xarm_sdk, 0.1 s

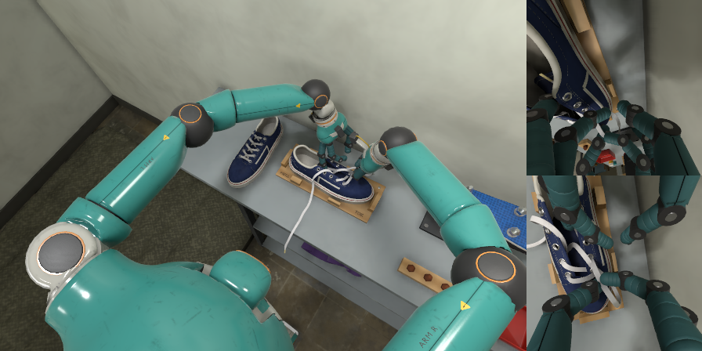R 586 -78 881, 17 24 -95, 98 -13 15, 15, tips 0 -17 145, 12 -8 133, -12 37 146. L 602 -16 878, 6 -42 -91, 93 -30 20, 36, tips 0 12 146, 12 -70 147, -12 -12 147. Base. Camera 144 -131 1693, 31 31 -90, 54 -84 -10
right.set_servo_cartesian([585.9, -77.6, 881.3, 171.3, -15.0, 84.9])
right.set_gripper_position(98)
right.move_thumb(0.0, -17.0, 145.5)
right.move_index(11.5, -8.1, 133.4)
right.move_middle(-11.5, 37.4, 146.5)
left.set_servo_cartesian([602.0, -15.8, 878.3, 167.7, 22.0, 67.6])
left.set_gripper_position(244)
left.move_thumb(0.0, 12.5, 145.6)
left.move_index(11.5, -70.2, 147.4)
left.move_middle(-11.5, -11.5, 146.6)
base.move(0.0, 0.0, 0.0)

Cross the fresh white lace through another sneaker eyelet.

right.set_servo_cartesian([584.1, -71.0, 876.2, 170.1, -13.1, 85.1])
right.set_gripper_position(93)
right.move_thumb(0.0, -15.9, 145.1)
right.move_index(11.5, -8.4, 133.2)
right.move_middle(-11.5, 38.0, 146.5)
left.set_servo_cartesian([604.0, -6.8, 877.3, 167.7, 22.0, 67.1])
left.set_gripper_position(249)
left.move_thumb(0.0, 12.4, 145.7)
left.move_index(11.5, -73.2, 146.4)
left.move_middle(-11.5, -11.6, 146.5)
